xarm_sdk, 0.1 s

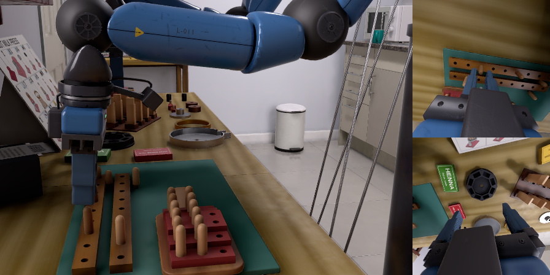R 582 -261 166, 0 0 -100, 0 -100 0, 94. L 629 270 84, 8 0 -100, -3 -100 0, 22. Base. Camera 569 869 316, -18 -95 -26, -98 18 0
right.set_servo_cartesian([582.4, -261.0, 165.7, 180.0, 0.1, 0.0])
right.set_gripper_position(850)
left.set_servo_cartesian([628.6, 269.9, 84.4, 179.8, -4.7, -1.6])
left.set_gripper_position(200)
base.move(0.0, 0.0, 0.0)

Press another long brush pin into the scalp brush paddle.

right.set_servo_cartesian([582.2, -261.1, 165.9, 180.0, 0.0, 0.0])
left.set_servo_cartesian([627.9, 269.9, 78.4, 179.9, -4.9, -1.7])
base.move(-0.1, 0.0, 0.0)
